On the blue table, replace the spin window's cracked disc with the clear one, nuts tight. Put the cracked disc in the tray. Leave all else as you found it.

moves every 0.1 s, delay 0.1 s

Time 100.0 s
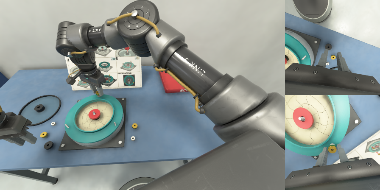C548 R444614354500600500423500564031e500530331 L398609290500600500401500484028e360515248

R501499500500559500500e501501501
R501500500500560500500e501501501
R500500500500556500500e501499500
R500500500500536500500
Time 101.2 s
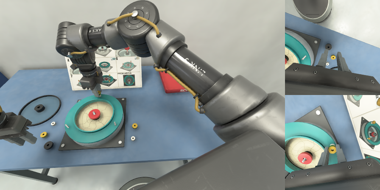C548 R444614354500600500517500599022e500531331 L398609290500600500401500484028e360515249

R500499500500455500500e499487495
R500499500500443500500
R501499500500440500500
R501499500500441500500e500494498
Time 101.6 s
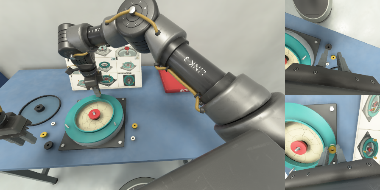C548 R443614354500600500457500590022e499526329 L398609290500600500401500484028e360515249

R501499500500441500500
R501499500500440500500e498499499
R500499500500441500500e499502500
R500499500500441500500e500502501
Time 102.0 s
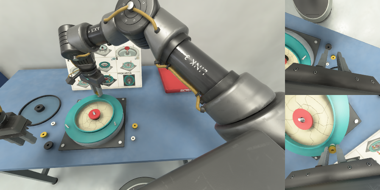C548 R444614354500600500404500528022e500525329 L398609290500600500401500484028e360515249

R500499500500440500500e498500499
R500499500500440500500e500500500
R500499500500440500500e500501500
R500499500500441500500e500499500
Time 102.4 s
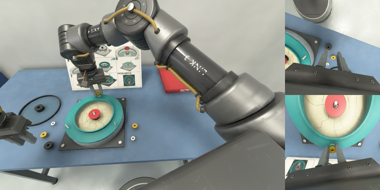C548 R444614354500600500415500448022e500525329 L398609290500600500401500484028e360515248

R500499500500441500500e500499500
R500499500500440500500e500498499
R500499500500441500500e500499499
R500499500500440500500e500500500
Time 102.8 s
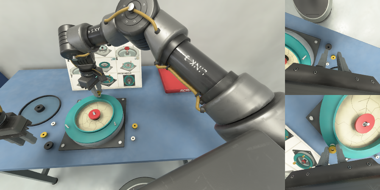C548 R444614354500600500482500402022e500525328 L398609290500600500401500484028e360515248

R500499500500441500500e499500500
R500499500500440500500e500499500
R500499500500440500500e500499500
R500499500500440500500
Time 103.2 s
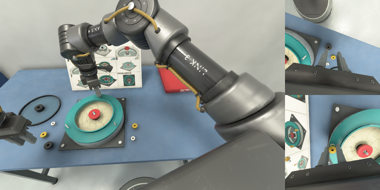C548 R444614354500600500561500421022e500525329 L398609290500600500401500484028e360515248

R500499500500444500500
R500499500500464500500
R500499500500485500500
hold
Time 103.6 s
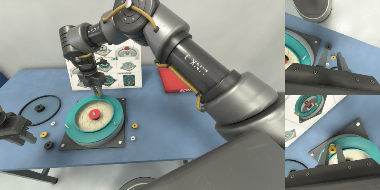C548 R444614354500600500596500472022e499522327 L398609290500600500401500484028e360515249

hold
R500499500500500500510
R500499500500500500509
hold
hold
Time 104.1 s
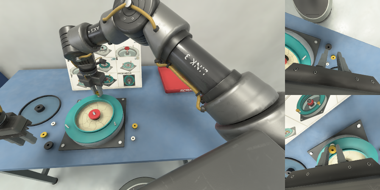C548 R444614354500600500596500473031e499522327 L398609290500600500401500484028e360515249

R501500500500504500500
R501501500500523500500
R500501500500545500500
R500500500500557500500
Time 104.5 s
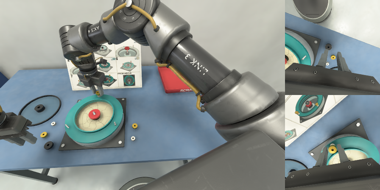C548 R444614354500600500589500454031e500524328 L398609290500600500401500484028e360515249

R500500500500559500500
R500500500500559500500
R500500500500560500500
R501500500500560500500
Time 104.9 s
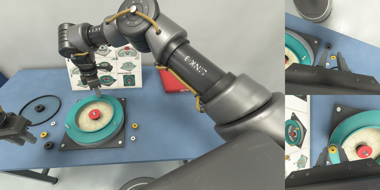C548 R443614354500600500526500403031e500529330 L398609290500600500401500484028e360515249

R501500500500560500500e499505501
R501500500500559500500e499498499
R500499500500560500500e498497498
R500500499500560500500e499499499
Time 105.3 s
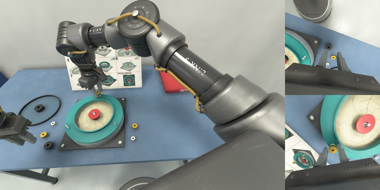C548 R444614354500600500445500416031e500530331 L398609290500600500401500484028e360515248

R500501499500560500500e500501500
R500500500500560500500e499501500
R500499500500560500500e499501500
R500500500500560500500e499499499
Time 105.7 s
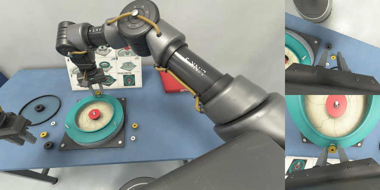C548 R444614354500600500401500485031e500531331 L398609290500600500401500484028e360515248

R500500500500560500500e499499499
R501500500500560500500e500499500
R501499500500560500500e500499500
R500500500500560500500e500501500
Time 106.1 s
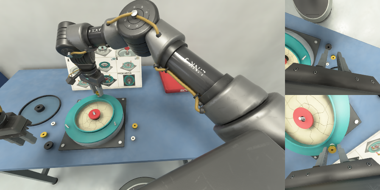C548 R444614354500600500423500564031e500530331 L398609290500600500401500484028e360515249

R500500500500559500500e500501500
R500500499500559500500e500500500
R500499500500560500500e501499500
R500499500500560500500e501502501
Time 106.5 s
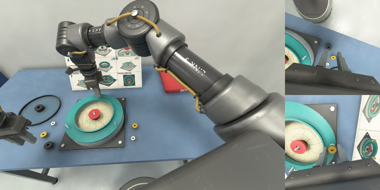C548 R444614354500600500495500600031e500530331 L398609290500600500401500484028e360515248

R500500500500560500500e501502501
R500500500500560500500e500500500
R501500500500556500500
R500500500500537500500
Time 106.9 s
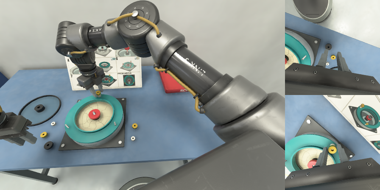C548 R444614354500600500571500571031e500531331 L398609290500600500401500484028e360515248

R501500500
hold
R500500500500500500469
hold
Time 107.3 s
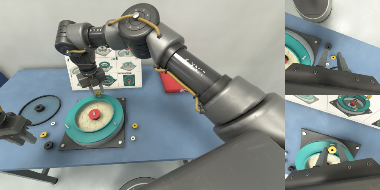C548 R444614354500600500585500553031e500532331 L398609290500600500401500484028e360515248

hold
hold
R500500500500496500500
R500500500500477500500
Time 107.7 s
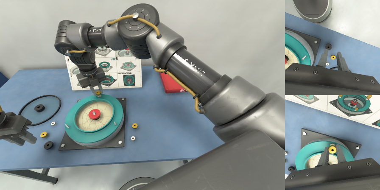C548 R444614354500600500585500553022e499532331 L398609290500600500401500484028e360515249

R500500500500455500500e501488497
R500500500500443500500
R501500500500440500500
R501500500500440500500
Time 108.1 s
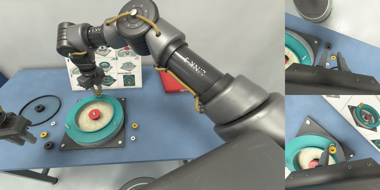C548 R443614354500600500539500592022e500528330 L398609290500600500401500484028e360515249

R501500500500441500500
R501500500500441500500e499496498
R501500500500441500500e498500499
R501500500500440500500e500502501
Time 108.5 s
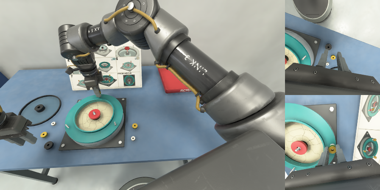C548 R444614354500600500458500591022e500525329 L398609290500600500401500484028e360515249

R501500500500439500500e499501500
R501500501500440500500e499501500
R501500501500441500500e499501500
R500500501500441500500e499501500
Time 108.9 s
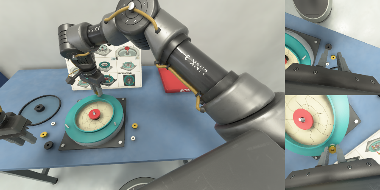C548 R444614354500600500404500528022e500525329 L398609290500600500401500484028e360515249

R500500501500440500500e499499499
R500500501500440500500e499499499
R500500501500440500500e500500500
R500500501500441500500e500500500
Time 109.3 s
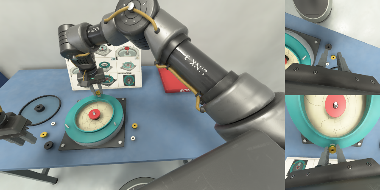C548 R444614354500600500415500448022e500525329 L398609290500600500401500484028e360515249

R500500501500441500500e500501500
R500500501500441500500e500501500
R500500501500439500500e499499499
R500500500500440500500e500500500
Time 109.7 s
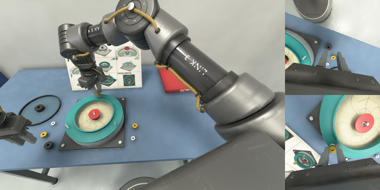C548 R444614354500600500481500402022e500525329 L398609290500600500401500484028e360515249

R500500500500440500500e500500500
R500499500500440500500e501499500
R500498500500440500500e501497499
R500497500500439500500
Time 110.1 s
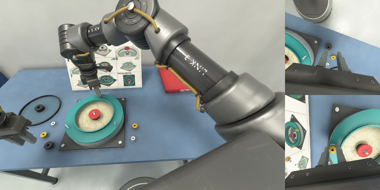C548 R444614354500600500560500420022e500524328 L398609290500600500401500484028e360515248

R500497500500444500500
R500498500500463500500
hold
hold
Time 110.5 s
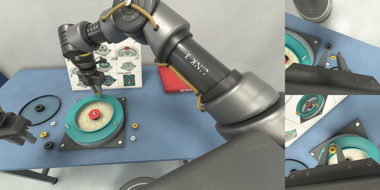C548 R444613354500600500596500472022e499521327 L398609290500600500401500484028e360515249

R501500500500500500500
hold
hold
R500493499 L505499506
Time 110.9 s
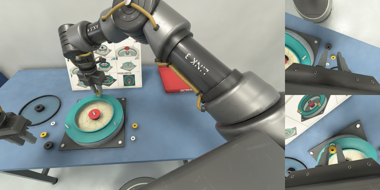C548 R444613354500600500596500472022e499521327 L398609290500600500401500484028e360515248

R502487500500501500500 L510499514
R510485503500509500500 L519497526
R522487506500519500500 L526496535
R537491510499532500500 L531496543
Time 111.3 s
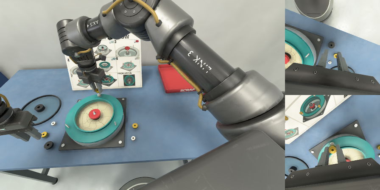C548 R446608355500600501594500465022e504517328 L403608297500600500401500484028e366514258

R549495513499543500500 L534497547
R555502514500550500500 L535497548
R556509514500552500500 L535497548e541499539
R553517513500551500500 L534497547e543499536
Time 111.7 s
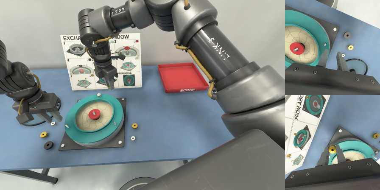C548 R465607359500600500557501418022e524517340 L416607316500600500401500484028e381514275

R549523512500551500500 L533498547
R541530510500551499500 L534500548
R531534508499551500500 L533501547
R519533505500550500500 L532503544
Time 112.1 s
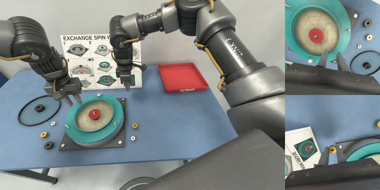C548 R484618364500600500489500401022e540527349 L430607335500600499401500484028e400516288

R511528503500548500500 L529504541
R505521500500537499500 L525507535
R501515500500524500500 L518509526
R500510499501512500500 L510515516
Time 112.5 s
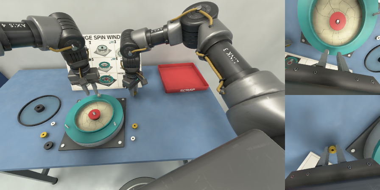C548 R488629365500600500435500424022e542537351 L441609350500600499401500484028e417522296

R500506500 L503518507
R499503500500501500500 L500518501
L500514500
R500500499 L500510500
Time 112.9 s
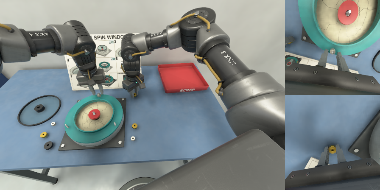C548 R488631365500600500430500429022e543538351 L444616353500600500401500484028e419527299

L500507500500500500472
hold
hold
hold
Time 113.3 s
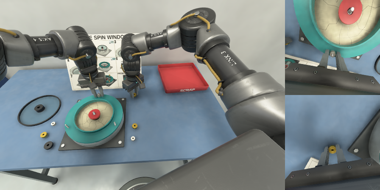C548 R488631365500600500430500429022e543538351 L443618353500600500401500484017e419528299

hold
hold
R500500500500500500512 L500493500
L500486500
L500480500
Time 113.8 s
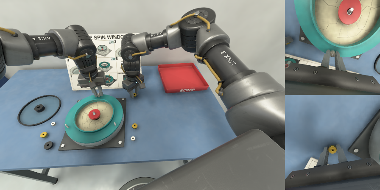C548 R488631365500600500430500429034e543538351 L443615353500600500401500484017e419527298

L498479500
L488482500
R499499500 L475487501500499500500
R499492500 L459492502500498500500
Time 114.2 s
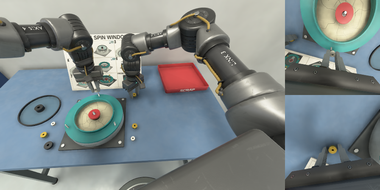C548 R488631365500600500430500429034e542538351 L439608354500600500401500483017e417522297

R499483499500501500526 L449497502500498500500
R498470494500505500500e502478496 L443503502500498500500
R495461487500510500500e498466492 L443509502500498500500
R490459474500519500500e495464490 L446517502500498500500
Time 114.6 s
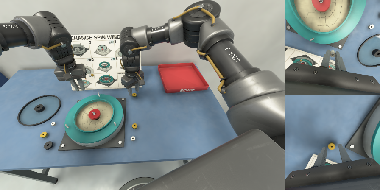C548 R487620363500600500425500434053e543530350 L417609355500600500402500480017e407523294

R486462462500526500500e491465488 L449524502500498501500
R483470453499530500500e487471488 L458531502500498501500e485528501
R482477449499531500500e482473486 L468533502501498501500e487533503
R481483446499532499500e478481487 L480533501501498500500
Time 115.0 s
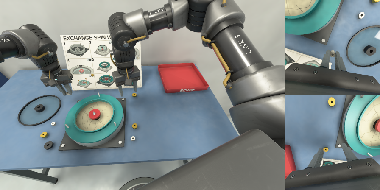C548 R481607345500600500405500468060e539517345 L400621356500600500403500478017e401534295

R480489446499532499500e475490489 L489528500500498500500
R481496447499532500500 L495521500500498500500
R483503450500531500500 L499515500
R487512462500526500500 L500510501
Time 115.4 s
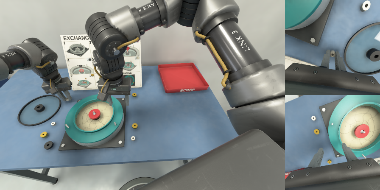C548 R473605325500600500401500511060e528515341 L397630356500600500403500475017e400541296

R490520473499520500500 L500507500
R495526486499511500500
R498527495
R500523500
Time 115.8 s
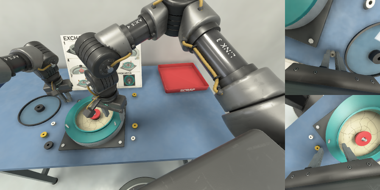C548 R470614317501600500404501530060e522523341 L397631356500600500403500475017e400542296

R500517500
R500510500
R500506500500500500460 L500500500
R500503500500500500460
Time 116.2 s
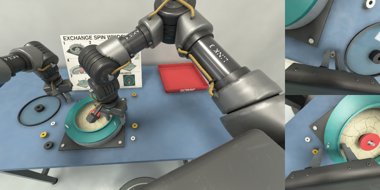C548 R470620317500600500404501529060e520527342 L397631356500600500403500475017e400542296

R500501500500500500460
R500500500500500500460
R501500500500500500490
R501500500500500500490
R501500500500500500490
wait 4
L500500500500500500512
